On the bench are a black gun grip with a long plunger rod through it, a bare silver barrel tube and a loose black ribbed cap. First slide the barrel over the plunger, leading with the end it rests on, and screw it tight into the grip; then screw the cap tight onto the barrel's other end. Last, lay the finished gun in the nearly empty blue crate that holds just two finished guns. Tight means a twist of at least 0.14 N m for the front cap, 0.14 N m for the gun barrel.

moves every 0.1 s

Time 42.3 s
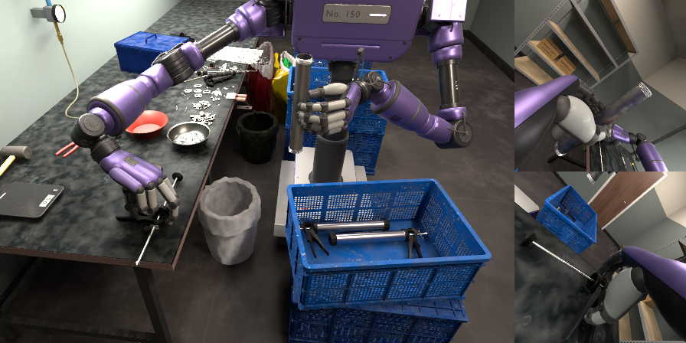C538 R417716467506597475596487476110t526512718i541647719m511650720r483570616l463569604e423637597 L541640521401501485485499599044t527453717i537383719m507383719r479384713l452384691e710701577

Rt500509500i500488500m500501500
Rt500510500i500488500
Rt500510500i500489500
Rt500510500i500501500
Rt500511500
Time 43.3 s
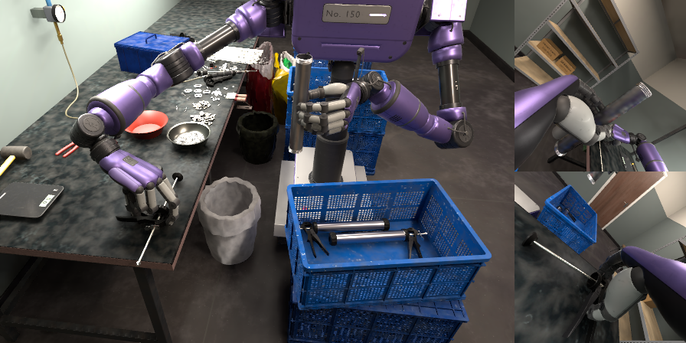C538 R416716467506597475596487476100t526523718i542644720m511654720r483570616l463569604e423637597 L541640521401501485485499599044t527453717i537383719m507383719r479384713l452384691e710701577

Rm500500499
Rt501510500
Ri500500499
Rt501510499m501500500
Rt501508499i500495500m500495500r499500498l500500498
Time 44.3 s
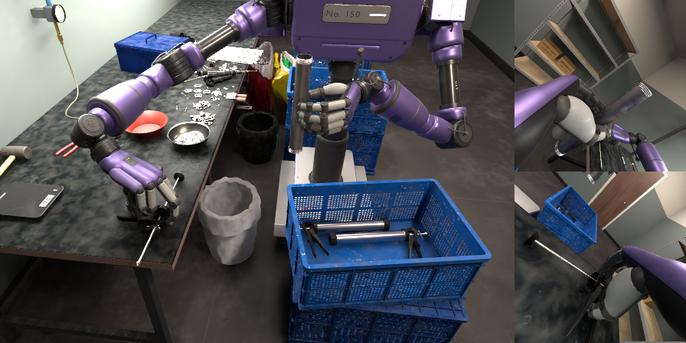C538 R417716467507597475596487476094t527528718i542643720m511653719r483570608l463570597e423637596 L541640521401501485485499599044t527453717i537383719m507383719r478383713l452384691e710701577

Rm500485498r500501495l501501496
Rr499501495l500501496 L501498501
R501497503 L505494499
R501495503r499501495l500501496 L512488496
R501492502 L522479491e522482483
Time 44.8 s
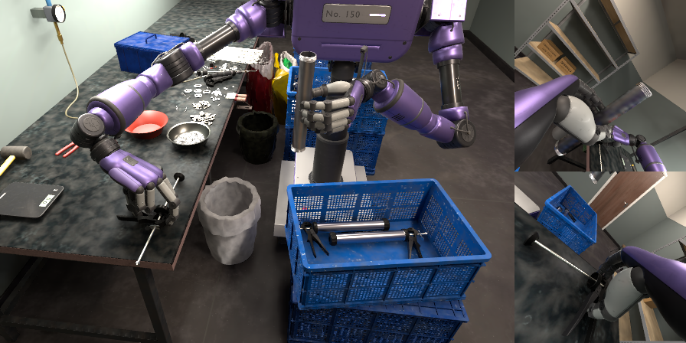C538 R417715467507597475596487476094t527528718i542642720m510653719r482571601l462572591e423637597 L545637520401501485485498599044t527453717i537383719m507383719r478383713l452384691e712700576

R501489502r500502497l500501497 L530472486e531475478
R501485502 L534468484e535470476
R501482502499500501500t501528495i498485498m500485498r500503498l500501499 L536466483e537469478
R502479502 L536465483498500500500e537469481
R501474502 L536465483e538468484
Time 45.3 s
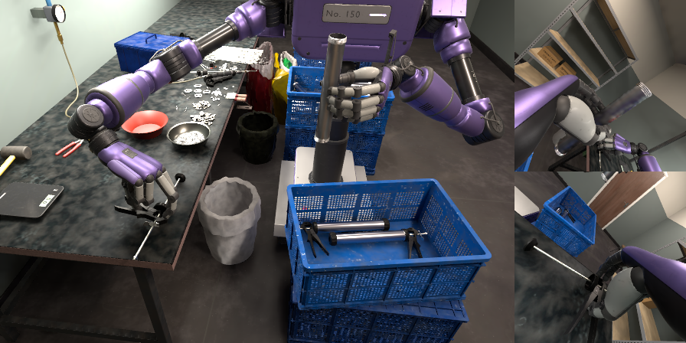C538 R417707467505597475597489476081t527534717i541638719m511644718r483574598l461573589e421634599 L564620510401501486486499599044t527453717i537383719m507383719r478383713l452384691e729686565

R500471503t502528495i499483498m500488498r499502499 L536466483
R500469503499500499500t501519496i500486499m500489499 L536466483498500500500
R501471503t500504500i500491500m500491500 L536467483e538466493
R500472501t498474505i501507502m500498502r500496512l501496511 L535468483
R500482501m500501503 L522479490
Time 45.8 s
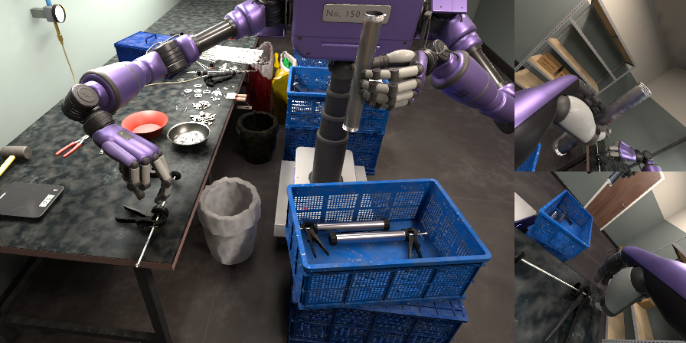C538 R417691467505596474596488476054t527547716i541624719m511629718r482572604l462570595e418629601 L583602500401501486486500599044t527453717i537383719m507383719r478383713l452384691e750667559

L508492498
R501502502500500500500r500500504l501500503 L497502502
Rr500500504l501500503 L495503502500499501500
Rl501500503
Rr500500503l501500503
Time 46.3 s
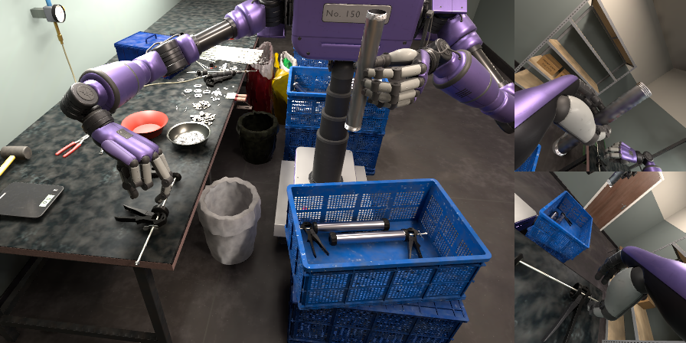C538 R417691467506596474596488476070t526533717i542629719m511630720r482571613l462569603e418629600 L583603500401500486486500599044t527453717i537383719m507383719r478383713l452384691e751667560

Rr500499503l501499502
Rt500495500i500506500m500506499r500499502
R500500502t500486500i500515500m500514499
Rt500478500i500522500m500522500
Rt500474500i500525500m500525500
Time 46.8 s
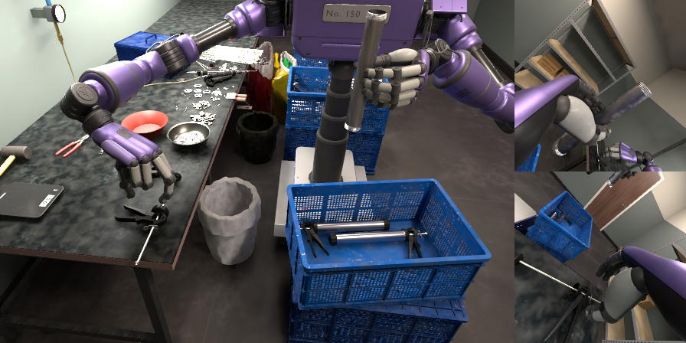C538 R417691467506596474596488476106t526516717i542648720m511648719r483570616l463568604e418629600 L583603500401500486486500599044t527453717i537383719m507383719r478383713l452384691e750667560

Rt500477500i500522500m500523500
Ri500514500
hold
hold
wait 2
R501504502
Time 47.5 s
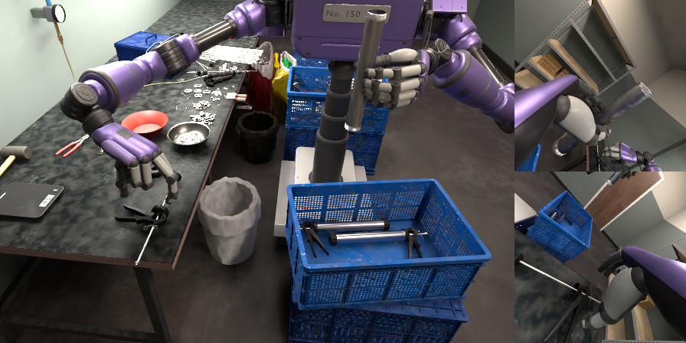C538 R417691467505596474596488476143t526497717i542666720m511667719r483570616l463568604e418629600 L583603500401500486486500599044t527453717i537383719m507383719r478383713l452384691e750667560

R500510501
R500519500
R500526500500499500500
R501529501 L500498502500501500500
R501528501
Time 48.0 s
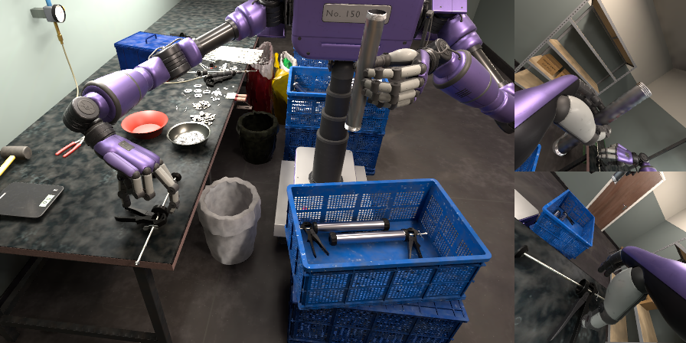C538 R417703467507596474597487478143t526497717i542666720m511667719r483570616l463568604e421633597 L583603500401500486486500599044t527453717i537383719m507383719r478383713l452384691e751666560

R501524502
R501520502 L500499501
R501517502
R501515502
R501511502
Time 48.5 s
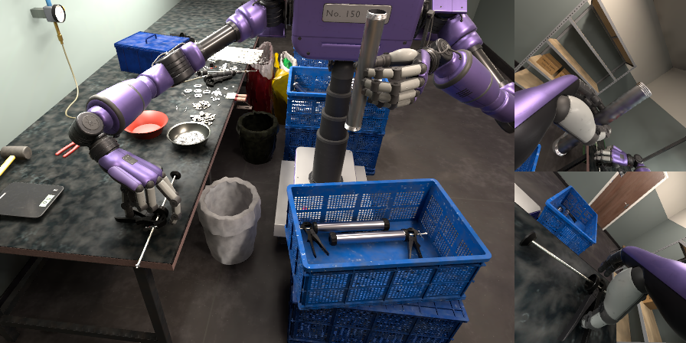C538 R416715466506597475597488477143t527497717i542666720m511667719r483570616l463568604e424637595 L583603500401500486486500599044t527453717i537383719m507383719r478383713l452384691e751666560

R501506502
R501502503
hold
hold
hold
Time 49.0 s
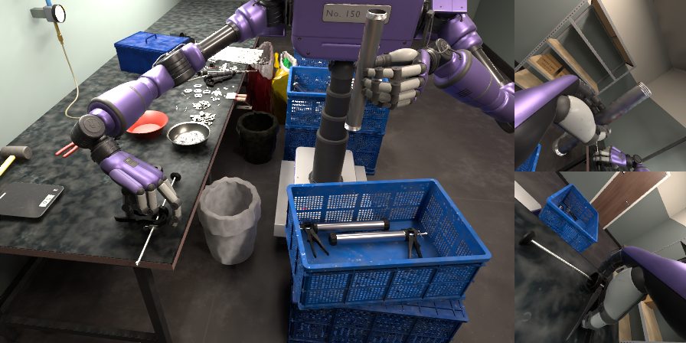C538 R416717466505597475597489477143t526497717i542666720m511667719r483570616l463568604e424638596 L583603500401500486486500599044t527453717i537383719m507383719r478383713l452384691e751666560

Rt500510500i500493499m500491500
Rt500513500i500489500m500488500
Rt500514500i500488500m500488500
Rt500513500i500487500m500488500
Rt500513500i500488500m500488500
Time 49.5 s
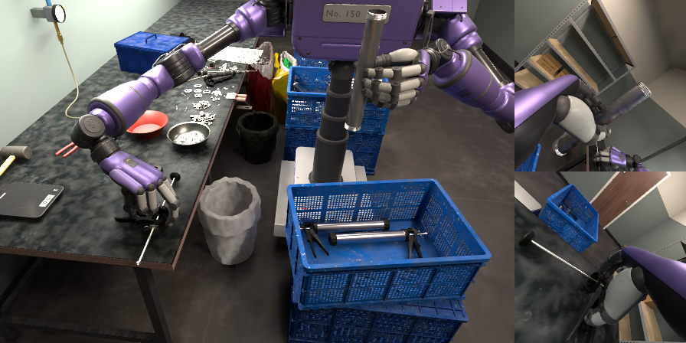C538 R416717466505597475597489477113t526511717i542649719m511650719r483570616l463568604e424638596 L583603500401500486486500599044t527453717i537383719m507383719r478383713l452384691e751666560

R502499502t500512500i500488500m500488500
Rt500512500i500488500m500501500
Rt500512500i500488500
Rt500512501i500501500
Rt500512500i499501500
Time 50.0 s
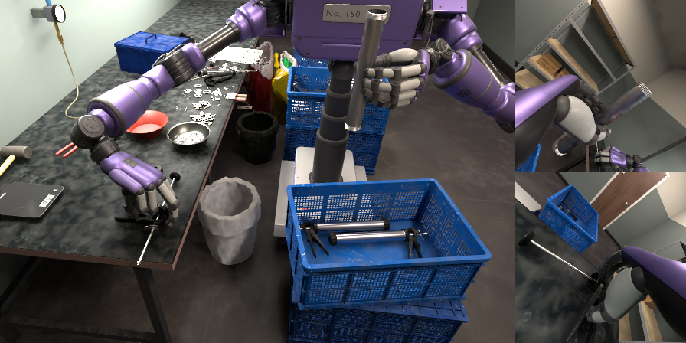C538 R416717466506597475597488477102t526518718i542642720m511651719r483570616l463568604e425638595 L583602500401500486486500599044t527453717i537383719m507383719r478383713l452384691e751666560

Rt500512500
Rt500511500i499499500
Rt501511500i499500500m501500500 Lt501473493m500506499r500505498
Rt501511500
Rt501511500
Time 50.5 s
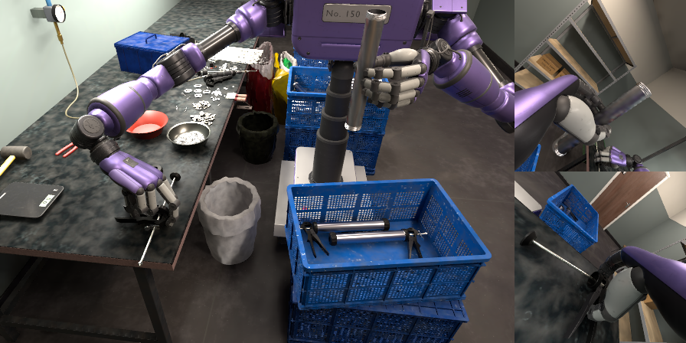C538 R416717467506597475597489478101t526522718i542645720m511654719r483570616l463568604e425637595 L583603500401500486486500599044t527453717i537383719m507383719r478384712l452384691e751666560

Ri500500499m500499500
Rm500499500
Rt501510500m500499500
Ri499499501m500499500
Rm500499500
Rt501510499m500499500
Rt501503499i500496500m500497500r500500499l500500499
Rt502514498i499491499m500491499r500501495l500501496
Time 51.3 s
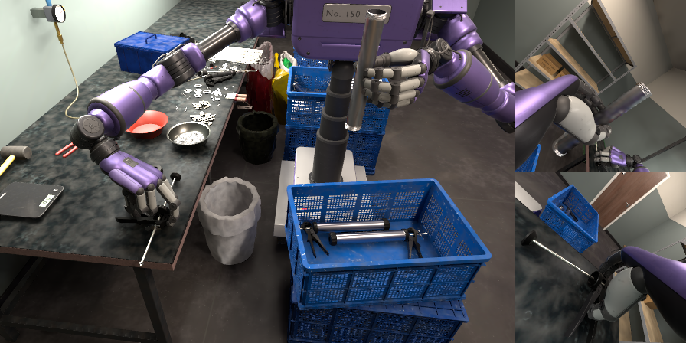C538 R416717467506597475597488478101t526525718i542648720m511656719r483570615l463568604e425637595 L583603500401500486486500599044t527453717i537383719m507383719r478384712l452384691e751666560

Rt502525496i499485499m499486498r500500495l501501495
Rt502529496i498485499m499486498r500500495l502501495
Rt502529496i499485499m500485498r500501495l501501496
Rt502528496i499484499m500485498r500501495l501501496
Rr500501495l501501496
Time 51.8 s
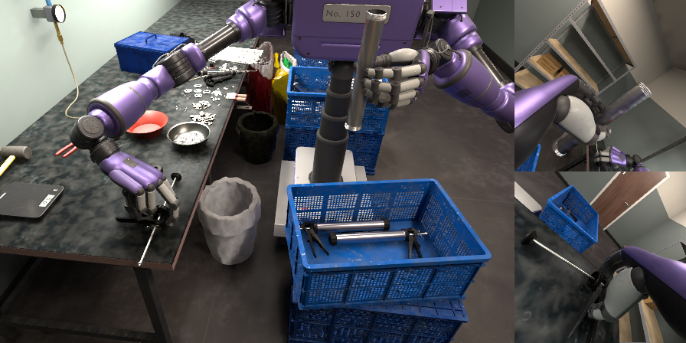C538 R416717466506597475597488478095t526528717i542644719m511653719r483571607l463570597e425637594 L583603500401500486486500599044t527453717i537383719m507383719r478384712l452384691e751666560

Rr500501495l500501496
hold
R502496502r499501495l500501496
R502494502
R501492502r499502497l500501497
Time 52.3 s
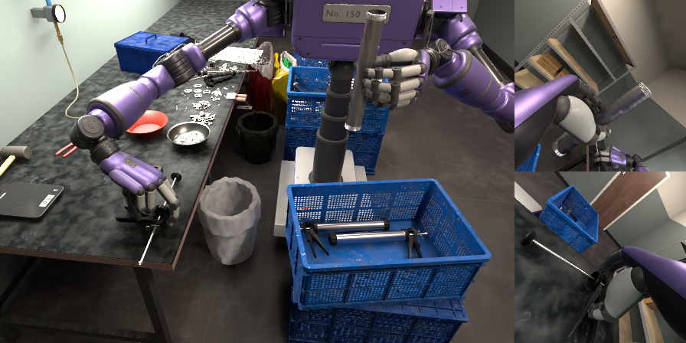C538 R417716466506597475597488478094t526528717i543644719m511653719r483572600l462572591e425637594 L583603500401500486486500599044t527453717i537383719m507383719r478384712l452384691e751666560

R501490502
R501488502r500503498l500501499
R501487503499500499500
R501484503e512489483
R501485503e511489484
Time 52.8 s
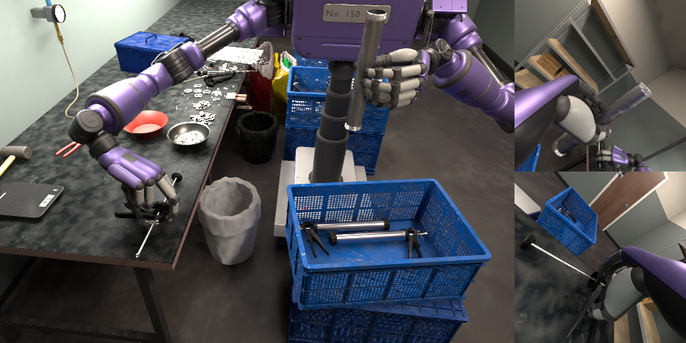C538 R417711466506596474597488478093t526528717i543643719m510652719r483575598l461573589e423636596 L583603500401500487487500599044t527453717i537383719m507383719r478384712l452384691e751666560

R500487502e514490481
R501492502e516492478
R501495502
hold
hold
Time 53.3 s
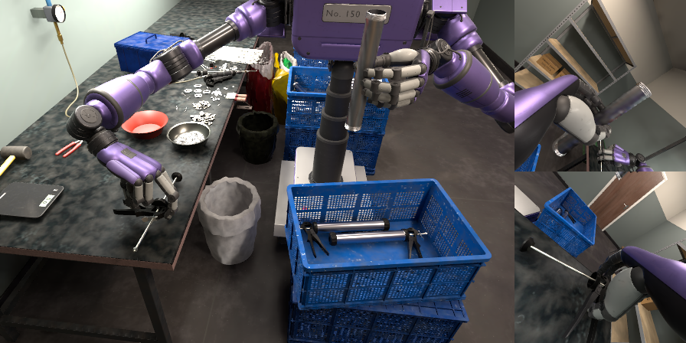C538 R417708466506596474597488478092t526528717i543642720m510652718r483575598l461573589e422634597 L583603500401500487487500599044t527453717i537383719m507383719r478384712l452384691e751666560

hold
R501494502 L506493500499499501500
R500490502 L513486499
R500483503 L522476497498499503500e516489503
R501477503501501500500 L530467495497498505500e520488505
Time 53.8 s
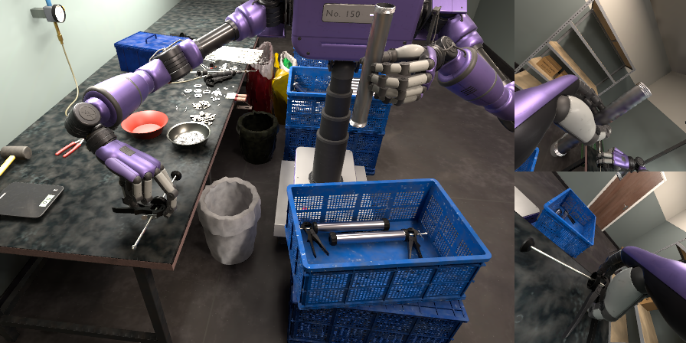C538 R416705466507596474597487478092t526528717i543642720m510651718r483575598l461573589e422633597 L588597498401497485485501599044t527453717i537383719m507383719r478384712l452384691e754664561

R501470503 L534463494496497505500e521488507
R501463502501500500500 L535462493496497505500
R501453502 L536461492496497505500
R501448502 L536462492496497506500e517492508
R502446502 L536461492495497507500e515493508
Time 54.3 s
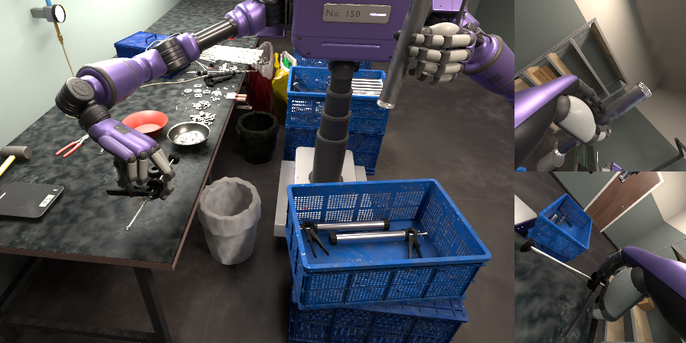C538 R417684466506597475597488478092t526528717i543642720m510651718r483575598l461573589e419625598 L607576493403487481480506598044t527453717i537383719m507383719r478384712l452384691e767656565

R504450503501501499500 L535462493496497506500t500473493m501507498r501503499
R510461504503504496500 L530468494497497505500
R518473506506506492500 L522474496497497505500
R525485508508508489500e509499489 L512485498
R529492509508510487500e505507495 L504494499
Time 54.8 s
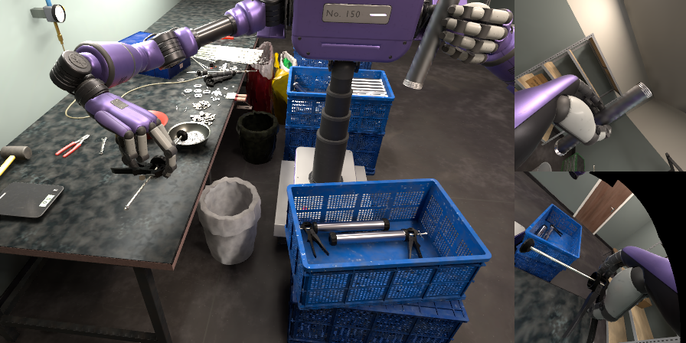C538 R425666468514597481593481468092t526528717i543642720m510651718r483575598l461573589e417620599 L621561489405479478476509597044t527453717i537383719m508383719r479383712l452384691e774651568

R530494511508510486500e505513498
R531493511508510486500e505514499 L500498502
R531495511508510486500e504516500
R531495510508510485500e504517500 L501498502
R530495511509510484500e503516503
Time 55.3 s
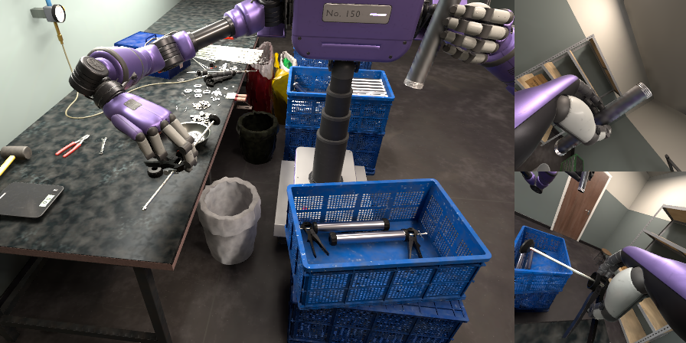C538 R443663474533594492578468446092t526528717i543642720m510651718r483575598l461573589e413628609 L622560488405478478476509597044t527453717i537383719m508383719r479383712l452384691e773652568

R530495511508510484500
R530495511508510485500
R531495511508510485500
R531495511508510485500
R531496512509509485500
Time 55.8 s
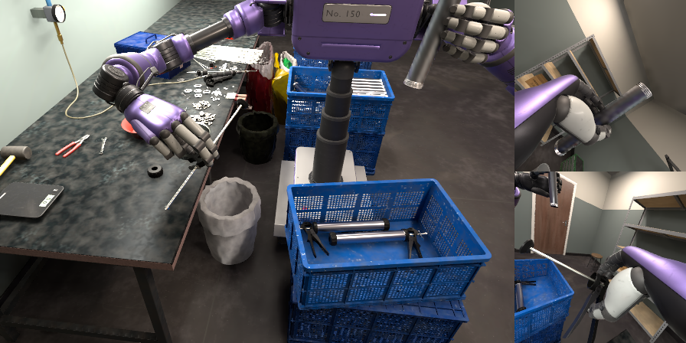C538 R462661479555584498556461426092t525528717i543641720m510651718r483575598l461573589e408635621 L622560488405478478476509597044t527453717i537383719m508383719r479383712l452384691e773653568

R530496512509510485500e500513511
R530496512508510485500e498511513
R531496513508510485500
R531497512508510486500
R531497512508510486500
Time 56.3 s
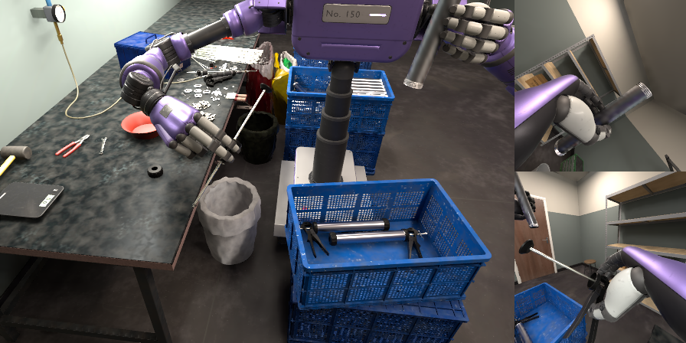C538 R481659484574568497530464412092t525528717i543641720m510651718r483575598l461573589e404638635 L621560488405478478475509597044t527453717i537383719m508383719r479383712l452384691e773653568

R532496513509510485500
R532497513509510486500
R532497513509510486500e499503509
R532497514508510486500e499502507
R532496514508509486500e500502504
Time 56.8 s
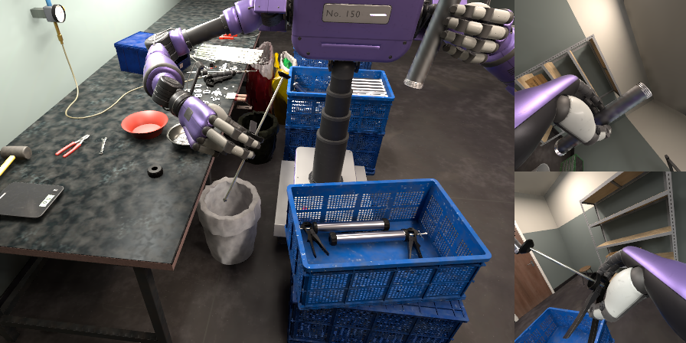C538 R500656490587548490502475403092t524528717i543641720m510652718r483575598l461573589e400636648 L622560488405478478475509597044t527453717i537383719m508383719r479383712l452384691e773653568

R532498514509509487500
R531497512508509488500
R526497511507507490500
R519497509505505493500
R515498507504503495500
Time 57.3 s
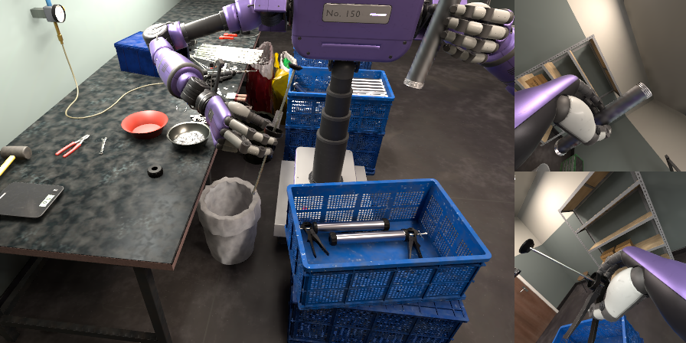C538 R516654495593530480482490402092t524528717i543641720m510652718r483575598l461573589e398629652 L622560488405478478475509596044t527453717i537383719m508383719r479383712l452384691e773653568

R514497507504503495500
R514497506504502495500
R511497505503502497500
R507498504502501498500
R506496504502501498500
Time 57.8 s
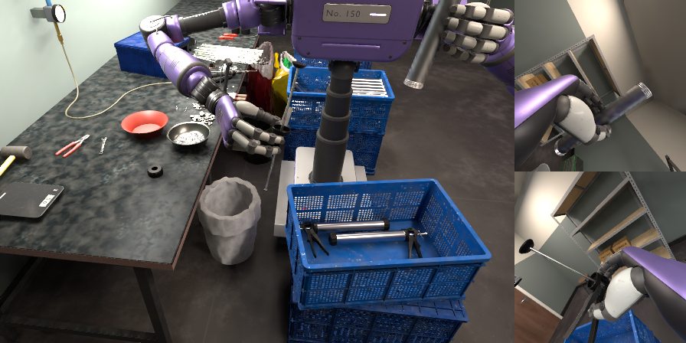C538 R522653496594523476476497403092t524528717i543641720m510652718r483575598l461573589e396621649 L622560488405478478475509596044t527453717i537383719m508383719r479383712l452384691e773653568

R508497505502501499500
R509496504502501499500 Lt501472492i499515496r500503499
R507498504502502498500
R507498504502502498500
R508498505502501498500
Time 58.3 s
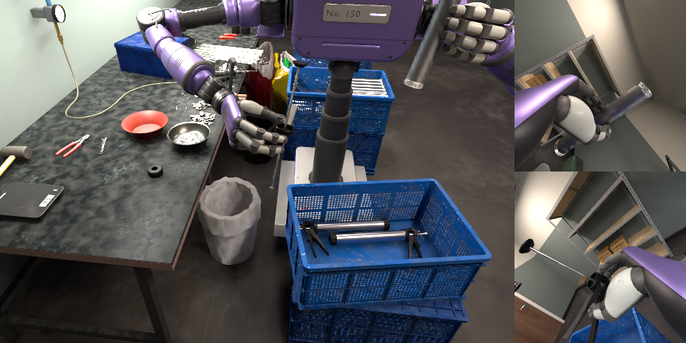C538 R525653498594520473472501404092t524528717i542641720m510652718r483575598l461573589e396612646 L622560489405478478475509596044t527453717i536383719m508383719r478383712l452384691e773653568

R509497504502501498500
R513498505504502497500
R523497508505505493500
R531501511506507492500
R535510509506506493500
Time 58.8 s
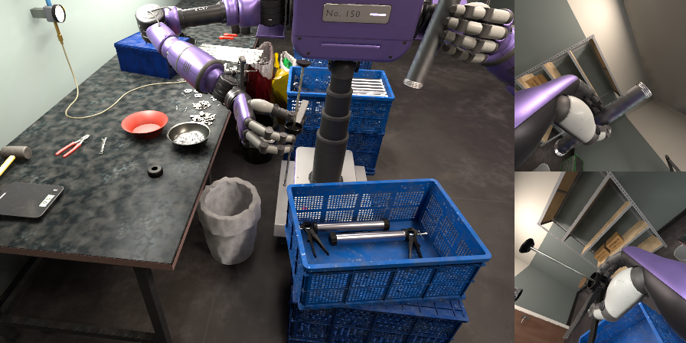C538 R535653500593512466464511407092t524528717i542641720m510652718r483575598l461573589e397608639 L622560489405478478475509596044t527453717i536383719m508383719r478383712l452384691e773653568

R537519505504503495500e517512453
R539528500e521521450
R539533498e523527452
R537535498e525528455 L498498503
R533532499e525526460 L491499504500498501500
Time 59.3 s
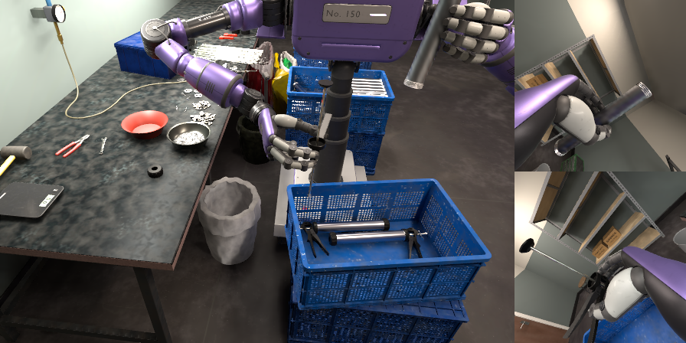C538 R555669499593509463462516409092t525528717i542641720m510652718r483575598l461573589e406619617 L621561489405478478475509596044t527453717i536383719m508383719r478383712l452384691e773653568

R525524499501500500500e522520468 L478499507500494501500
R516515500e515512477 L466500511502491501500e445519467
R506506502e509505486 L460498513502490502500e437513463
Re505500492 L459498514502491502500e433512465
L459499513502492502500e429512470
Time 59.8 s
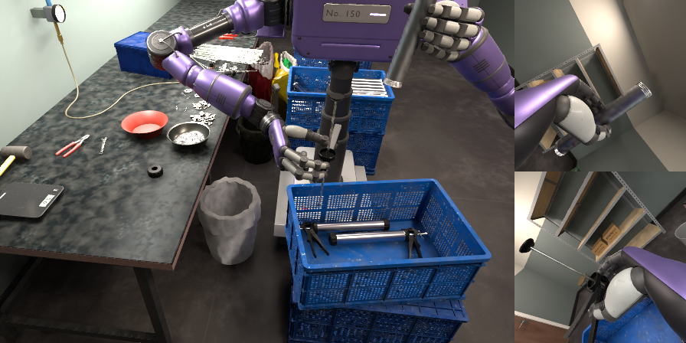C538 R563676499593508463462516409092t525528717i542641720m510652718r483575598l461573589e411625609 L606561492411477461459505591044t527453717i536383719m508383719r478383712l452384691e744660552

L459499511502492501500e429509475
L458499512502492501500e430505480
L458499513502491501500e430501483
L457499513502491501500e429498487
L456499512502491501500e431496492
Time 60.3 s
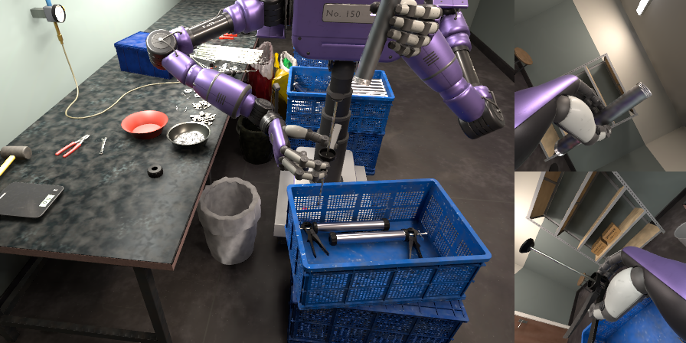C538 R563677499593509463462517409092t525528717i542641720m510652718r483575598l461573589e411624609 L586561497421476444442501581044t527453717i536383719m508383719r478383712l452384691e702661540

R500498501 L460499511502492501500e442495496
L467498510502494501500e455494499
L480499507e477498501
L492498504501500500500e497503501
Le508504501
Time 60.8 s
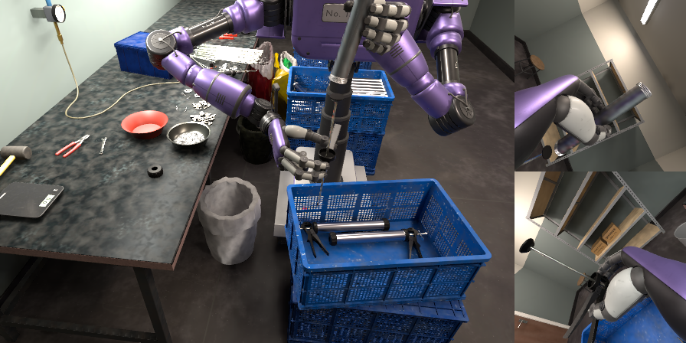C538 R563677498593509463462517409092t525528717i542641720m510652718r483575598l461573589e411624609 L572562500429477434432497574044t527453717i536383719m508383719r478383712l452384691e678657539

Lm500508497
L500499503500502499500
hold
hold
hold
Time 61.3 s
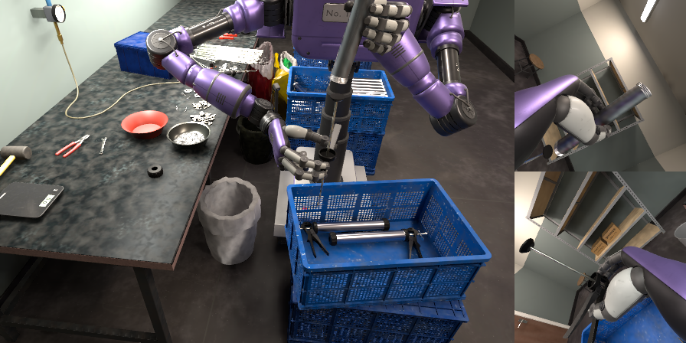C538 R563677498593509464462517409092t525528717i542641720m510652718r483575598l461573589e411624609 L572562500427477435434497575044t527453717i536383719m507383719r478383712l452384691e679657539

hold
hold
hold
L500498502
hold
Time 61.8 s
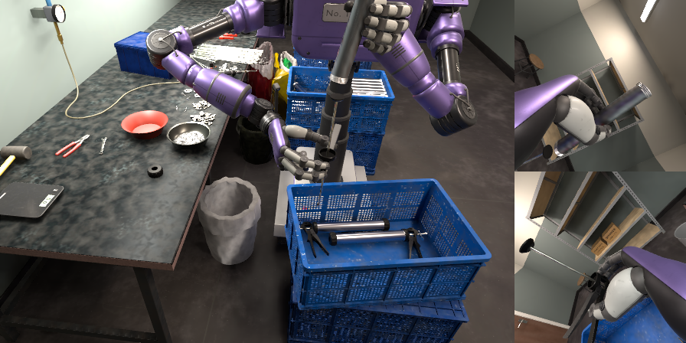C538 R563677498593509463462517409092t525528717i542641720m510652718r483575598l461573589e411624609 L572562500427477435434497575044t527453717i536383719m507383719r478383712l452384691e679657539

L500498502
L500498502
hold
L500500502
L502504503499499501500
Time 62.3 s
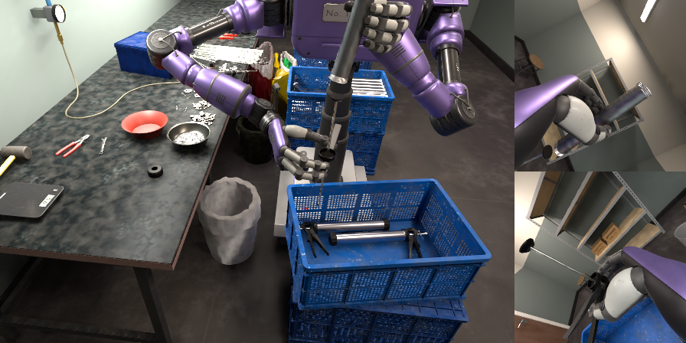C538 R563677498593509463462516409092t525528717i542641720m510652718r483575598l461573589e411624609 L572562500427477435434497575044t527453717i536383719m507383719r478383712l452384691e679657539

L504510503498499501500
L505516503498500502500e521519508
L505518503498500502500e523519509
L503515503e520517508
R500498501499501499500 L503508503499500501500e515511506
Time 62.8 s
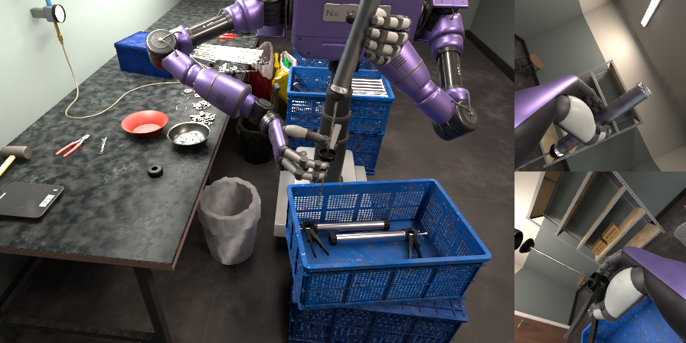C538 R563676498593509463462516409092t525528717i542642720m510652718r483575598l461573589e411624609 L575570500429473435433498574044t527453717i536383719m507383719r478383712l452384691e686664542

L501504503
R501498501500500500500
hold
hold
R500499502 L500499502
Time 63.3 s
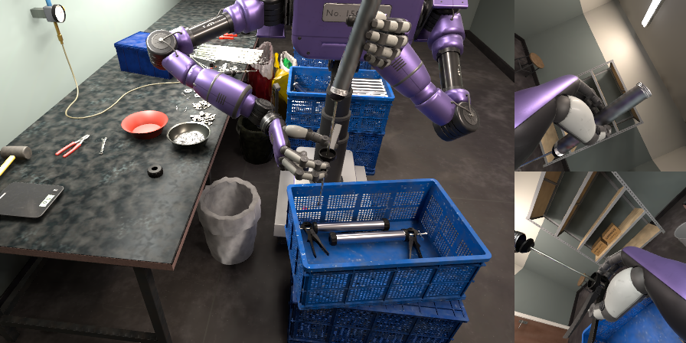C538 R563676498592509463462516409092t525528717i542641720m510652718r483575598l461573589e411624609 L575571500429473435433498574044t527453717i536383719m507383719r478383712l452384691e687665543

L500501502
L500503502
L500503502
L500503502
L499504502501500499500
